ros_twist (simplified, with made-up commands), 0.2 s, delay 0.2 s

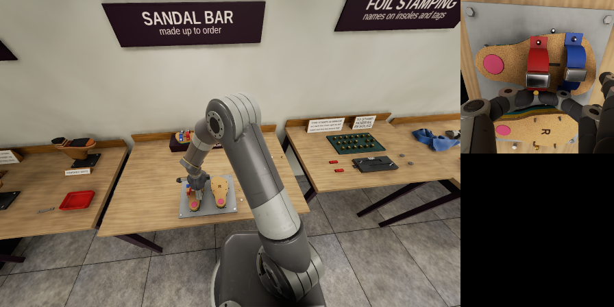R 437 320 883, 0 0 -100, 100 9 0, 6, tips 0 -17 158, 30 105 171, 0 12 161, -30 106 171. Base. Camera 18 156 1701, 65 -1 -76, -1 -100 0

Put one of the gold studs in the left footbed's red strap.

twist: {linear: {x: 0.000, y: 0.000, z: 0.000}, angular: {x: 0.00, y: 0.00, z: 0.00}}
gripper: {position: 0.000}
thumb: {thumb_x: 0.000, thumb_y: 0.000, thumb_z: 0.000}
index: {index_x: 0.000, index_y: 0.000, index_z: 0.000}
middle: {middle_x: 0.000, middle_y: 0.000, middle_z: 0.000}
ring: {ring_x: 0.000, ring_y: 0.000, ring_z: 0.000}
cmd_vel: {linear: {x: 0.000, y: 0.000}, angular: {z: 0.00}}
